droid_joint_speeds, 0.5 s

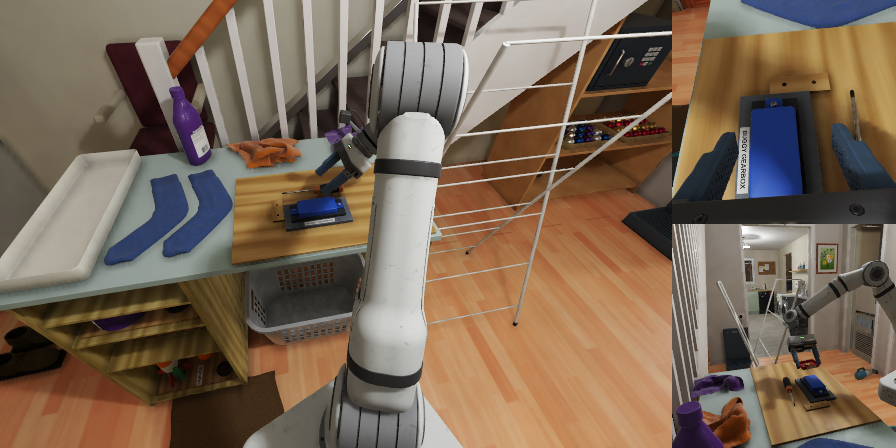R joints 41 29 96 46 82 51, 534 -199 111, 26 72 -65, 94 -34 -1, 73. Torso joints 323. Camera -8 107 567, 60 -38 -70, -53 -85 0

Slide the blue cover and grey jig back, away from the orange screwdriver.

[-0.01, -0.03, 0.09, 0.00, -0.04, -0.05, 0.33, 0.000]
